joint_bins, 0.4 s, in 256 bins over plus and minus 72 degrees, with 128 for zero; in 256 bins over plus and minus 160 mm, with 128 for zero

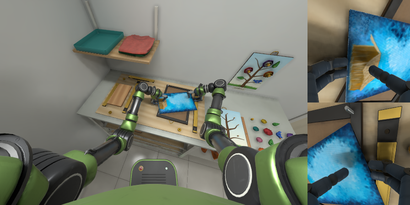R joints 24 32 71 61 -105 95, 636 -322 832, 9 32 -94, -22 -92 -33, 38, tips 0 -27 130, 12 26 131, -12 29 131. L joints -15 24 83 54 -81 115, 602 -57 829, 3 -33 -94, 10 -94 33, 37, tips 0 27 129, 12 -28 130, -12 -28 130. Torso joints 543. Base. Head 0 55. Camera 105 -1 1538, 57 0 -82, 0 -100 0

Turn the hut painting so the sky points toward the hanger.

132 107 160 128 135 145 70 128 128 128 128 128 128 128 127 127 129 153 85 132 127 106 69 128 128 128 128 129 128 128 129 128 128 128 128 128 128 128
